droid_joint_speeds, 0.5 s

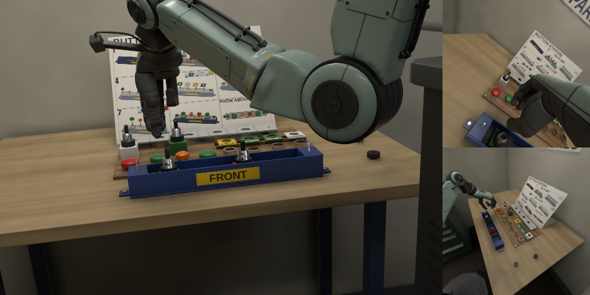R joints -42 9 110 -26 -89 37, 533 292 111, 3 0 -100, 100 -4 3, 29, tips 20 32 148, 31 80 150, 9 80 150, -13 48 79. Torso joints 746. Base. Camera -371 326 331, 94 -16 -29, -19 -98 -7

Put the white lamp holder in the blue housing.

[0.16, 0.48, -0.70, 0.09, 0.22, -0.03, 0.75, 0.000, 0.000, 0.000, 0.000, 0.000, 0.000, 0.000, 0.000, 0.000, 0.000, 0.000, 0.000, 0.000, 0.000, 0.000, 0.000]
